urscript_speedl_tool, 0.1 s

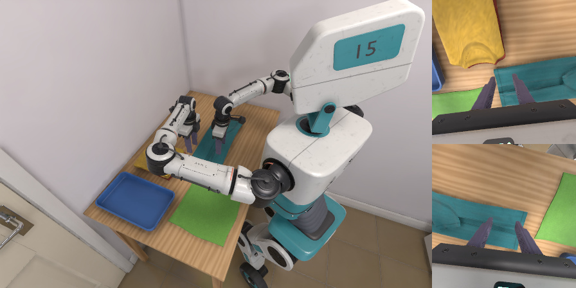R 14 778 698, -3 100 5, -32 4 -95, 60. L -126 782 704, 0 100 0, 38 0 92, 45. Base. Camera 1662, -1 74 68, 100 1 0

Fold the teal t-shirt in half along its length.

speedl(in_tool([0.019, 0.026, -0.023, -0.09, 0.11, 0.18]), a=5) # right
rq_move(135) # right
speedl(in_tool([0.000, 0.000, 0.000, 0.00, 0.00, 0.00]), a=5) # left
rq_move(165) # left
set_base([0.000, 0.000, 0.00])
